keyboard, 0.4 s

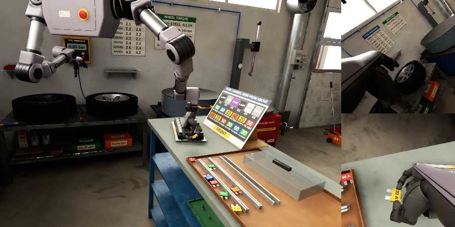R 155 443 1047, 55 73 -40, -67 67 31, 14, tips 15 26 108, 22 65 110, 5 45 63, -12 43 56, -28 40 51. L -617 198 1541, 1 88 48, -25 46 -85, 96, tips 15 12 123, 26 -105 124, 5 -106 125, -16 -106 122, -40 -102 103. Base. Camera 508, 2 29 96, 100 -5 0

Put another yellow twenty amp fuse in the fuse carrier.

R> a1 r16 w14 i10 e6 l11 x14 thumb 1 7 -4 index 0 -7 -4
